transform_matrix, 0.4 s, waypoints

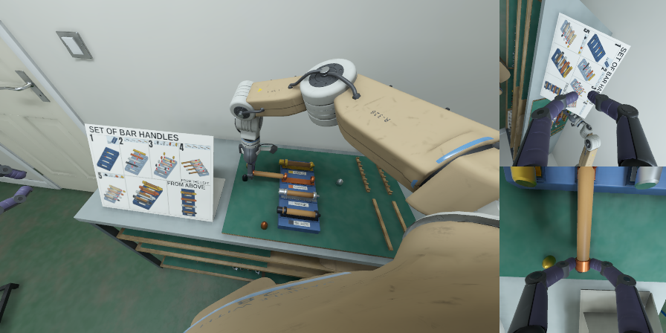R 485 -236 870, -2 -4 -100, -83 56 0, 17, tips 0 -17 145, 0 16 145. L 462 272 1130, 55 -51 -67, 77 0 64, 14, tips 0 16 146, 0 -15 147. Base. Head -26 49. Camera 90 -33 1411, 59 -29 -75, -44 -90 0
right matrix: -0.560 -0.829 -0.022 0.485 -0.828 0.560 -0.035 -0.236 0.041 -0.002 -0.999 0.870; gripper: 0.017; thumb: 0.000 -0.017 0.145; index: 0.000 0.016 0.145
left matrix: 0.324 0.772 0.548 0.462 0.862 -0.002 -0.507 0.272 -0.390 0.636 -0.666 1.130; gripper: 0.014; thumb: 0.000 0.016 0.146; index: 0.000 -0.015 0.147
base: 0.000 0.000 0.000
head: -0.452 0.850

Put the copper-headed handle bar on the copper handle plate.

right matrix: -0.560 -0.828 -0.025 0.452 -0.827 0.560 -0.036 -0.285 0.044 0.001 -0.999 0.870; gripper: 0.002; thumb: 0.000 0.012 0.129; index: 0.000 -0.024 0.120
left matrix: 0.324 0.771 0.548 0.462 0.863 -0.002 -0.506 0.273 -0.389 0.637 -0.666 1.130
